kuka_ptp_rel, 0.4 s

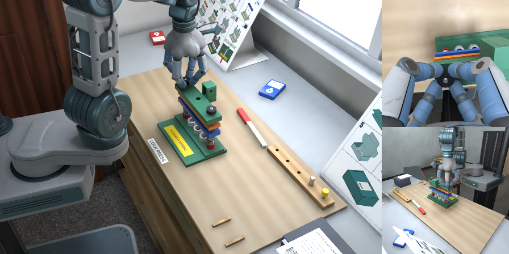R joints 18 -54 1 116 0 62 167, 473 131 173, 1 1 -100, -66 -75 -1, 20, tips 0 -18 157, 19 0 157, 0 20 158, -20 0 157. Torso joints 539. Base. Camera 217 -792 826, 21 72 -66, 96 -29 -2

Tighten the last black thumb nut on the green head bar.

PTP_REL {A1 0.82, A2 -0.78, A3 0.30, A4 -0.35, A5 -0.51, A6 -0.07, A7 -8.35}
GRIP(6.0)
SET_thumb({thumb_x 0.0, thumb_y -9.1, thumb_z 4.2})
SET_index({index_x 13.0, index_y 0.0, index_z 6.5})
SET_middle({middle_x 0.0, middle_y 14.9, middle_z 7.1})
SET_ring({ring_x -14.2, ring_y 0.0, ring_z 6.2})
